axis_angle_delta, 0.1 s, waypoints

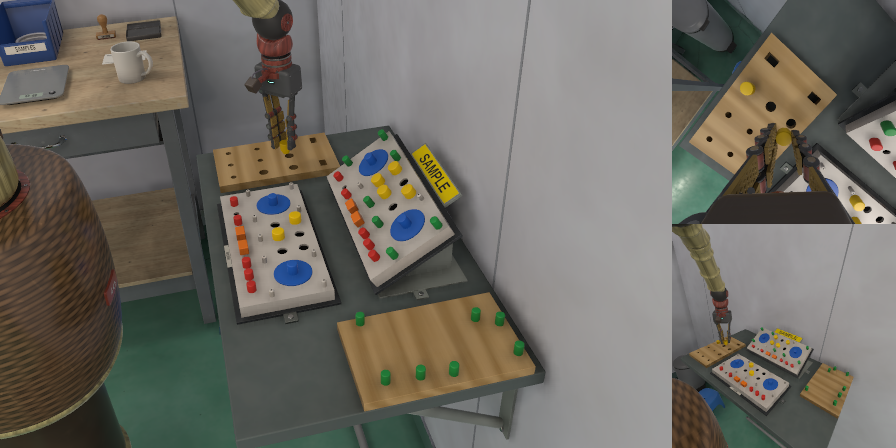R 475 529 91, 0 0 -100, 80 -60 0, 22. Base. Camera 547 -825 848, 2 80 -60, 100 -6 -4

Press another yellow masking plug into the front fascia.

position: -1.0 -10.1 1.0; rotation: 0.04 0.27 0.96 1.5; gripper: 0.0
base: 0.0 0.0 0.0
